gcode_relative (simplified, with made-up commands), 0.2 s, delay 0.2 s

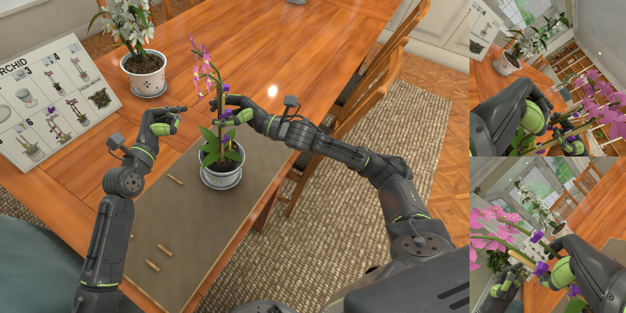R 583 -170 1077, 51 85 -14, 85 -52 0, 42, tips 14 18 124, 23 77 125, 6 71 125, -10 43 56, -22 42 51. L 614 -93 1105, -10 -99 8, -99 10 1, 0, tips 21 -44 80, 18 -47 124, 6 -44 74, -10 -40 66, -22 -38 60. Base. Camera 175 143 1573, 43 -42 -80, -63 -77 7

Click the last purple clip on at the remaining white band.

T1 G91 G1 X0.1 Y-0.1 Z-2.9 A0.0 B0.0 C0.0 S26.7
